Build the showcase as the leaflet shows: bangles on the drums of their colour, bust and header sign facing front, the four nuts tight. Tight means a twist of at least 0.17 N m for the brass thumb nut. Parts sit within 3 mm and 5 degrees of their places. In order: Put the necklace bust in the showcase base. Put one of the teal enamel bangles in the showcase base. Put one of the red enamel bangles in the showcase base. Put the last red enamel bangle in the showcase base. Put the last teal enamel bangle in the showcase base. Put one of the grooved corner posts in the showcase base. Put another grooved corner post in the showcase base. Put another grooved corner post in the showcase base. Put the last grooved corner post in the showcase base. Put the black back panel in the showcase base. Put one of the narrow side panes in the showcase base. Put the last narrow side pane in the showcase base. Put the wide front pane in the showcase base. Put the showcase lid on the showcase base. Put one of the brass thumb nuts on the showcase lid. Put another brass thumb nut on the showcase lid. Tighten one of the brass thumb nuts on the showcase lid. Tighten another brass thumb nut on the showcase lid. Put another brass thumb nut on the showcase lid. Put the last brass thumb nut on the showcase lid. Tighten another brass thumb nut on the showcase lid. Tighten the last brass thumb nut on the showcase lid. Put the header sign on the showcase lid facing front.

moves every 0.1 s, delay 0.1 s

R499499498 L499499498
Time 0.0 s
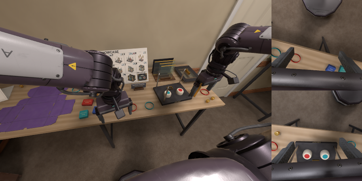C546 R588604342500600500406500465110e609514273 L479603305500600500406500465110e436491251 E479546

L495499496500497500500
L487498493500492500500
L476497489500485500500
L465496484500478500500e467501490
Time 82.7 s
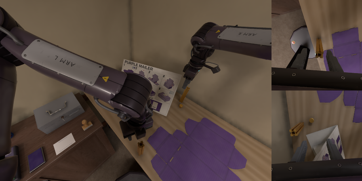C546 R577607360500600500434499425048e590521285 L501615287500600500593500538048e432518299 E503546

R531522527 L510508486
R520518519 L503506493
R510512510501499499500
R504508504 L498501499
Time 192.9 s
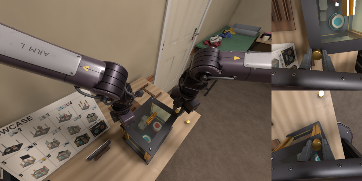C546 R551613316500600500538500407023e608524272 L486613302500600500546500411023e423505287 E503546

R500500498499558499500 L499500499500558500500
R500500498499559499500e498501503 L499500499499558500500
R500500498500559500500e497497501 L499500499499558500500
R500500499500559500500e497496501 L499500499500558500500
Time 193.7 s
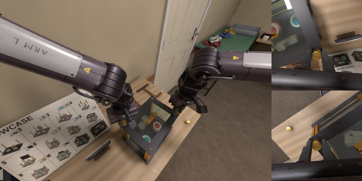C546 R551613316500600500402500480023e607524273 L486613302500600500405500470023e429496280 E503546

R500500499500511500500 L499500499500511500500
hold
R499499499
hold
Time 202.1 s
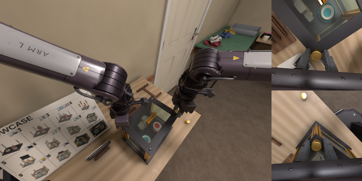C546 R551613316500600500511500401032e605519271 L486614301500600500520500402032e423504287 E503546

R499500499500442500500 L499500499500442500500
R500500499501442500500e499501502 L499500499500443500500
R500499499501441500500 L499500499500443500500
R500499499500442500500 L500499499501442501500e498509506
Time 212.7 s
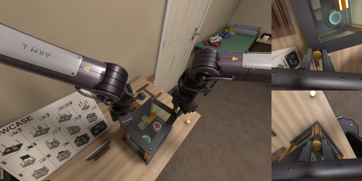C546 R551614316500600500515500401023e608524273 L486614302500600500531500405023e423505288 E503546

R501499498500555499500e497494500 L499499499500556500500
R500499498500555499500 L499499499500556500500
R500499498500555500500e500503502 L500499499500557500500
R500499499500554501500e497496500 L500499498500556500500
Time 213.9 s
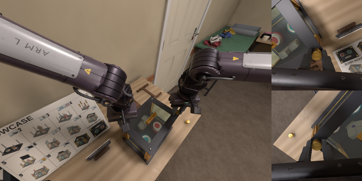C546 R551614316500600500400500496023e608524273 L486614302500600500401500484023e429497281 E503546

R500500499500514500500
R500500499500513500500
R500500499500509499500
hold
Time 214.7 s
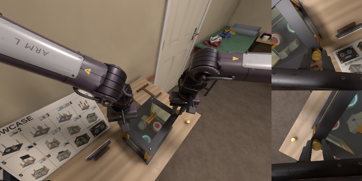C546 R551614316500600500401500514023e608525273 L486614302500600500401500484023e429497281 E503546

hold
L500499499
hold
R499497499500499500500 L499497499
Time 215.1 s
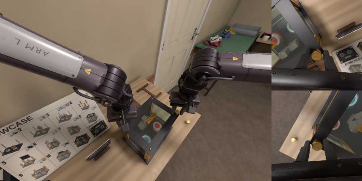C546 R551614316500600500401500514032e608525273 L486614302500600500401500484032e429497281 E503546

R499490499500494500500 L498490502500497500500
R499480499501488500500e496487495 L497480506500492500512
R500468500501480500500e492474489 L495472513500485500500
R501460503500472500512e489470487 L493469519500479500500e485502496
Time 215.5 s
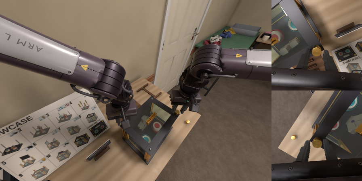C546 R551610316500600500400500505032e607522271 L486610303500600500402500478032e427495278 E503546

R504459509500466500500e485469487 L493473518500480500500e486505500
R508463516500463499500e484473490 L494481515500484500500e491505503
R510474518500468499500e486483497 L496487511500489500500e494505504
R510486517500475500500e489491502 L497491507500492500500e496505504
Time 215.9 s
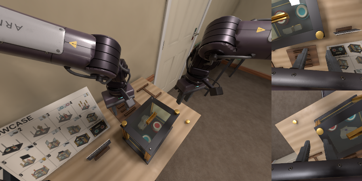C546 R554593321500600500409500458032e603509265 L484598311500600500412500452044e421496277 E503546

R508494512500482500500 L496489508500490500500e498502502
R505497508500488500500 L493485510500484500500
R505498508500490500500 L487481513501474500500
R507499510500487500500 L481478515501465501500e488507502
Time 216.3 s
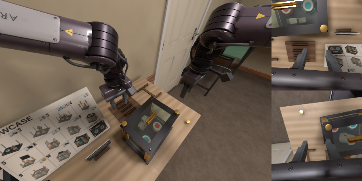C546 R557589327500600500426500433044e599507265 L481593315500600499422500437044e419497277 E503546

R513500513500479500500 L474480513500458501500e483511502
R520500515501471499500 L469485509499453500500e480509497
R525499509501468499500e502501500 L466490503500452500500e479505490
R527499501500468500500e506502496 L464495497500451501500e477505488
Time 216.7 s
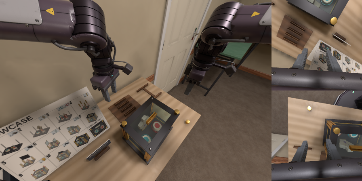C546 R564589333500600500450500414044e598505266 L471585321500600500473500404044e411500276 E503546

R523500495500475500500 L465499494500451501500e476510490
R516499494501483500500 L467503494500451501500e476513492
R510499494500489500500 L471508494500451501500e479514494
R508500494500491500500 L475513496500451501500e482515497
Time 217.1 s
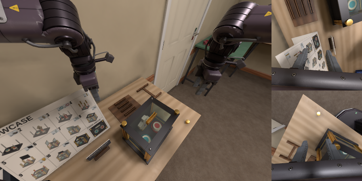C546 R573589332500600500485500401044e601506263 L456584320500600500546499411044e400505271 E503546

R511503493500486500500 L481519497500451500500e485516501
R517507490500478499500 L487523497500451500500e488516504
R520516488500468499500e517514495 L493528497500451501500e492516508
R519526488500459500500e522523498 L497531498500452501500e496516511
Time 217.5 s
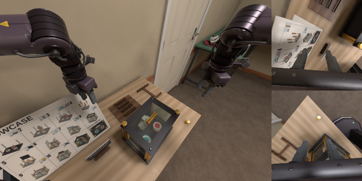C546 R579591329500600500509500400044e604506259 L447592319501600499594499467044e392512270 E503546

R515539491500454500500e520527503 L500530499501456501500e497515512
R509548495500452500500e517531509 L501527499501462501500e499513511
R503553497500451500500e516538513 L500521499500471500500e500509508
R500555498500450500500e512539515 L499514499500480499500
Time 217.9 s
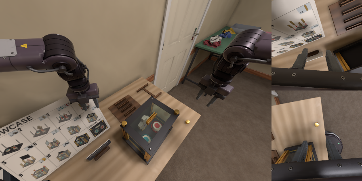C546 R585610326500600499575500434044e615522261 L447607319499600500593501537044e390519275 E503546

R499556499501451500500e509539515 L499508498500488500500
R499554499501453500500e506535513 L500504498500493500500
R500547498500459500500e503530511
R500538499500466500500e502528509
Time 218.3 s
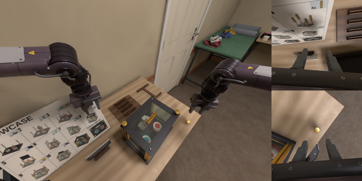C546 R585632326500600500600500492044e618535265 L446610319500600500586500552044e390520275 E503546

R500528499501475501500e501522506
R500519499501482501500e499512505
R499511499501489500500
R499506499500494500500
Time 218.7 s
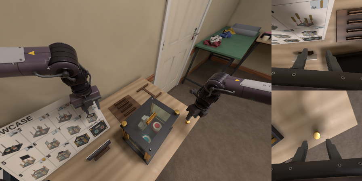C546 R585645326500600500594500533044e618544267 L446610319500600500585500552044e390520275 E503546

hold
hold
hold
hold
hold
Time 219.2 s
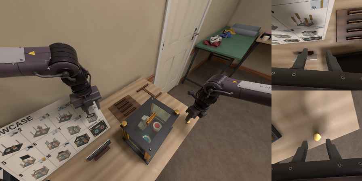C546 R585647326500600500593500538044e618544268 L447610319500600500585500552044e390520275 E503546

hold
L500500498
hold
L500499499
L500499499
R500501499
R500510500501498500500e499508503
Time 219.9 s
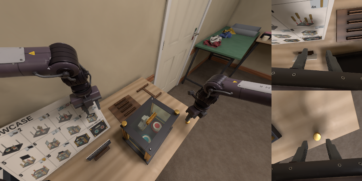C546 R585647326500600500593500538044e618544268 L447610319500600500585500552044e390520275 E503546

R499519500e497515507
R500523499500499500500e497516507
R500522499e495512508
R500516499
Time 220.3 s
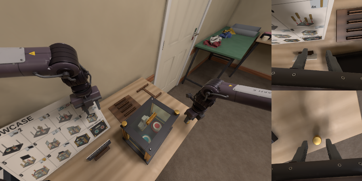C546 R585654326500600500592500539044e618549269 L447610319500600500585500552044e390520275 E503546

R499507500
R499502499
hold
R500500499
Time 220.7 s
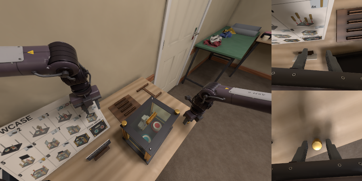C546 R585658326500600500592500540044e617550271 L447609319500600500585500552044e390520275 E503546

R500500499500500500470
hold
hold
hold
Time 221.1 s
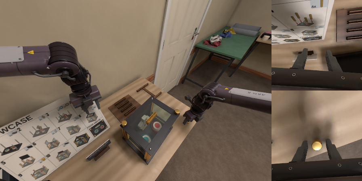C546 R585659326500600500592500540044e617550271 L447609319500600500585500552044e390520275 E503546

hold
hold
hold
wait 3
R499489499500497500500
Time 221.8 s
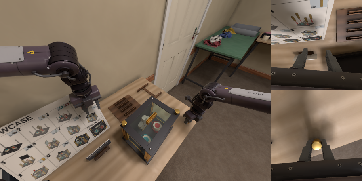C546 R585659326500600500592500540023e617550271 L447609319500600500585500552044e390520275 E503546

R498477500500492500500
R493465504500487500500
R486456508500482500500
R478452513500477499500
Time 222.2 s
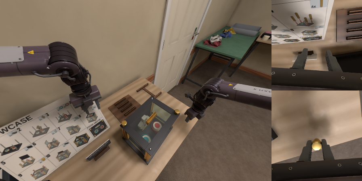C546 R584650327499600500587500550023e617547269 L447609319500600500585500552044e390520275 E503546

R471452518500473499500
R467455521500472500500e475474523
R465457522500472500500
R464458523500471500500e466472523
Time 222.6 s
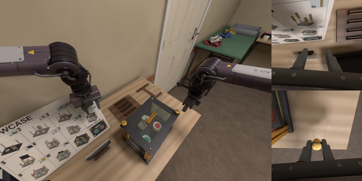C546 R572630335500600500561500579023e611537275 L447610319500600500585500552044e390520275 E503546

R463459523500471500500e460470522
R463459523500471500500e458472519
R464460522500472500500e454472516
R468463521500475500500e454474511
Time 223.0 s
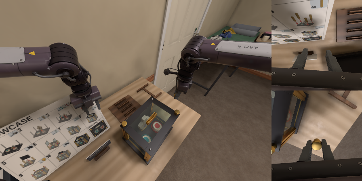C546 R557612346500600500521500598023e595525284 L447610319500600500585500552044e390520275 E503546

R472467518500478500500e458480509
R479476513500483500500
R486484509501488500500
R492490505501493501500
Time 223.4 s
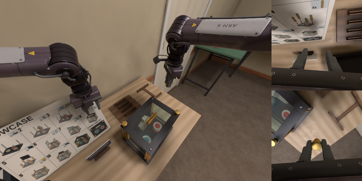C546 R544598354501600500488501599023e579515288 L447610319500600500585500552044e390520275 E503546

R497493502500496501500
hold
hold
hold
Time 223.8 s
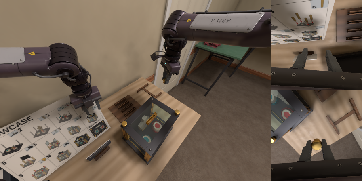C546 R542595356500600500480500598023e575514288 L447610319500600500585500552044e390520275 E503546

hold
hold
R502500498
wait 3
B498500501
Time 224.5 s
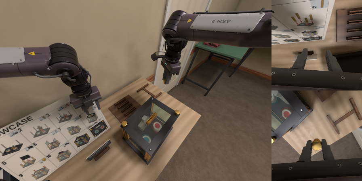C546 R542596356500600500480500598023e575514288 L447610319500600500585500552044e390520275 E503546

B492500503
B484499505
B475498507
B467498510
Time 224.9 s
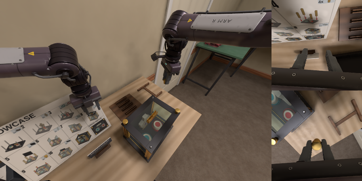C547 R542596355500600499480501598023e576514287 L447611318500600499585500552044e390520275 E503546

B459498513
B453497515
B447497516
B442497518
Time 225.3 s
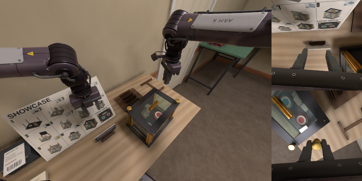C546 R542595355500600500480500598023e576514290 L447610318500600500585500552044e390520278 E503546

B438496519
B435495521
B432495521
B431496522
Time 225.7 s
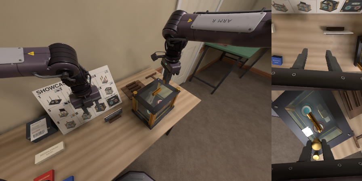C546 R542595355500600500480500598023e576514288 L447610318500600500585500552044e390520275 E503546

B431496522
B432496521
B434495520
B437496520
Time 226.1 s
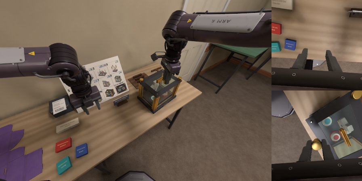C546 R542596356500600500480500598023e576514291 L447610319500600500585500552044e391520280 E503546

B441496519
B446497517
B452497515
B458498513
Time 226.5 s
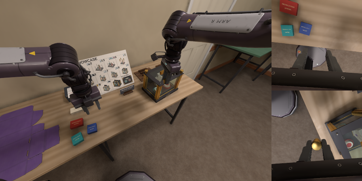C546 R542595356500600500480500598023e576514291 L447610319500600500585500552044e391520279 E503546

B466498511
B473499508
B481499506
B490499503
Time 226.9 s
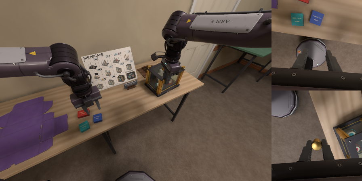C546 R542596356500600500480500598023e575515290 L447610319500600500585500552044e391520278 E503546

B498501502
B504507503
B507516507
B510526511
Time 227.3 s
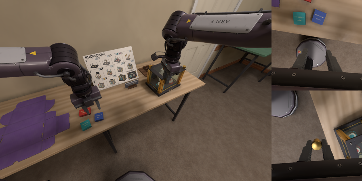C546 R542596356499600500480500598023e574515288 L446610319500600500585500552044e390520276 E503546

B513534514
B516541517
B518548521
B520553523
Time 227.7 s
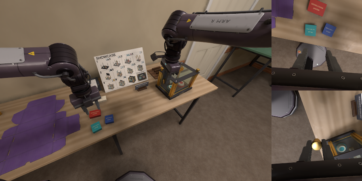C546 R541595356500600500480500598023e578514287 L446610319500600500585500552044e393521275 E503546

B522556524
B523559525
B523561526
B523561526
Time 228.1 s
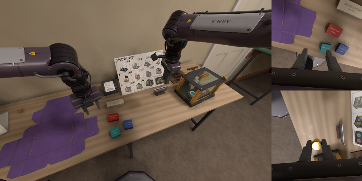C546 R542596356500600500480500598023e579514285 L447610318500600500585500552044e394520274 E503546

B522559526
B522556525
B520552523
B518547520
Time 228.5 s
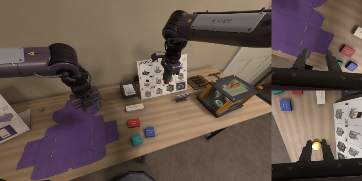C546 R542595356500600500480500598023e580514286 L447611318500600500585500552044e394520274 E503546

B516541517
B514533514
B510525511
B507517508
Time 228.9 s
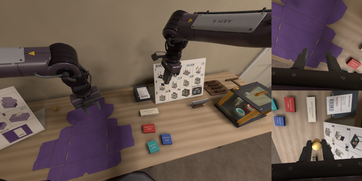C546 R543595355500600500480500598023e579514286 L448611318500600500585500552044e393520274 E503546

B503508504
hold
hold
hold
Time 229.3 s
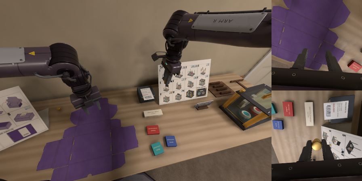C546 R543595355500600500480500598023e576514287 L448610318500600500585500552044e391520275 E503546

hold
hold
hold
hold
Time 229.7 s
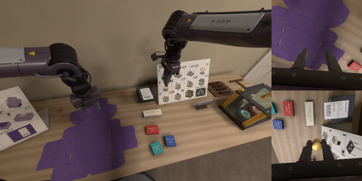C546 R542596356500600500480500598023e575514288 L447611319500600500585500552044e390520275 E503546

hold
L492503502
L480507507
L466512512
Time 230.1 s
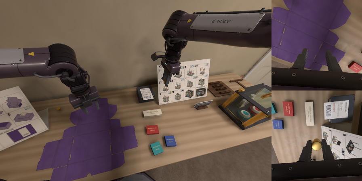C546 R542596356500600500480500598023e575514288 L444612320500600500585500552044e389521275 E503546

L456516516
L451519518
L449519518
L449518518
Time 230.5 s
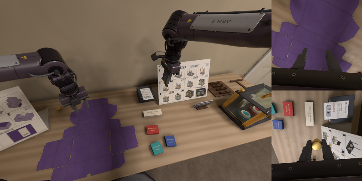C546 R542596356500600500480500598023e576514288 L425619327501600499585500552044e383528271 E503546

L449518519e492521499
L450518519e494522502
L449519518e498518506
L449519519e502514510
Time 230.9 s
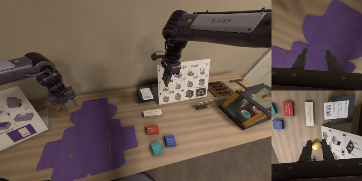C546 R542595356500600500480500598023e576514288 L402628336501600499585500552044e379536269 E503546

L450519519e505513514
L450518520e508514518
L451518520e512515523
L453518518e515518526
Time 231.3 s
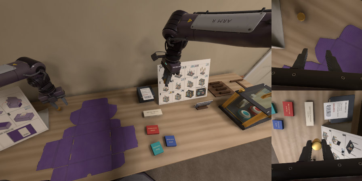C546 R542595356500600500480500598023e576514288 L379637345500600499585500552044e381542273 E503546

L457518517e520521531
L467516513
L479512510
L490508505
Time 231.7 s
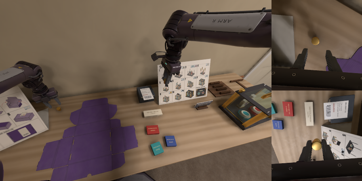C546 R542595356500600500480500598023e576514287 L362645351501600499585500552044e388550284 E503546

L497505501e511513511
L500502499e507510507
Le505506505
hold
